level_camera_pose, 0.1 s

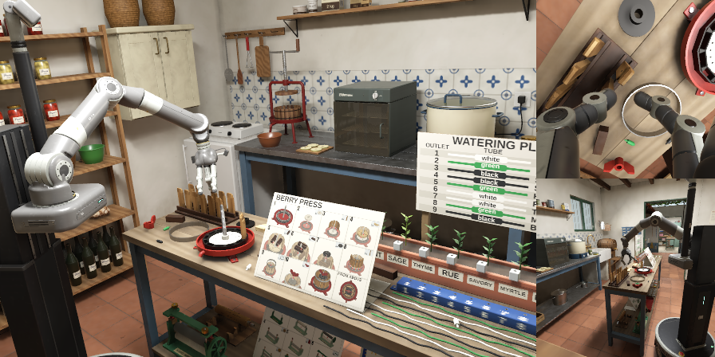R -292 620 1915, 13 99 -8, -5 -8 -100, 21, tips 0 -24 176, 30 124 158, 0 21 178, -30 124 157. Base. Camera 799, -2 30 95, 100 8 0
R427655729513599492495492400021t500500500i500500500m500500500r500500500 B500500500

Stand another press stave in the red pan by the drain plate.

R417656740504599489467491406022i500501499
